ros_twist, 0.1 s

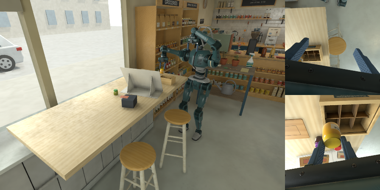R 580 -143 1190, 31 17 -94, -48 88 0, 40. L 285 45 1393, 0 0 -100, 0 100 0, 110. Base. Camera 1977 1142 1739, -58 -69 -43, -76 65 -1

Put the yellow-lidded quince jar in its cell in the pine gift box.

right_twist: {linear: {x: 0.002, y: 0.166, z: -0.002}, angular: {x: -0.02, y: 0.01, z: 0.37}}
right_gripper: {position: 0.001}
left_twist: {linear: {x: 0.000, y: 0.000, z: 0.000}, angular: {x: 0.00, y: 0.00, z: 0.00}}
left_gripper: {position: 0.110}
cmd_vel: {linear: {x: 0.000, y: 0.000}, angular: {z: 0.00}}
